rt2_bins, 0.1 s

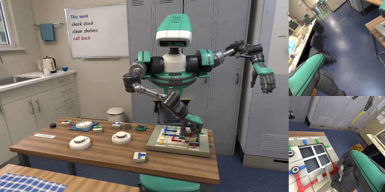R 567 7 868, -2 4 -100, -32 95 5, 5, tips 18 32 107, 18 59 108, 7 45 63, -11 43 56, -22 41 51. L 374 402 1035, 0 1 -100, -100 1 0, 96, tips 15 12 123, 21 -106 124, 4 -106 125, -13 -107 122, -28 -104 102. Base. Camera 1335 -193 1287, -96 -1 -28, 0 100 -3

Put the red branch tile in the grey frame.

0 128 130 126 128 128 130 255 128 128 128 128 128 128 128 128 128 128 128 128 128 128 128 128 128 128 128 128 128 0 128 128 128 128 128 128 128 128 128 128 128 128 128 128 128 128 128 128
